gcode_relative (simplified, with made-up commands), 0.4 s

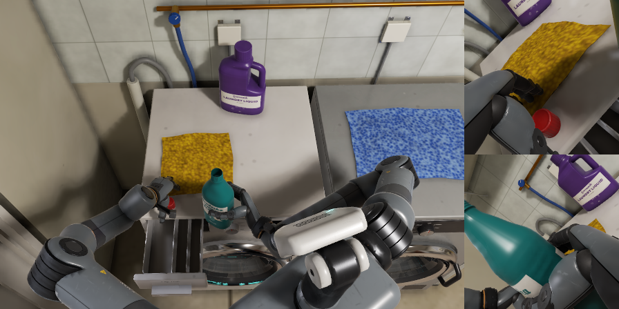R 446 -54 141, 66 75 0, 75 -66 1, 64, tips 17 9 124, 27 89 125, 6 89 124, -16 90 121. L 581 38 22, -1 0 -100, -65 76 0, 96, tips 17 13 122, 29 -106 123, 6 -107 125, -18 -107 121. Camera -17 211 1156, 46 -32 -83, -59 -81 -1

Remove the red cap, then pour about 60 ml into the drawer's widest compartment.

T1 G91 G1 X-1.6 Y0.8 Z0.1 A-2.2 B0.3 C-1.2 S48.6
T2 G91 G1 X-0.5 Y0.6 Z8.2
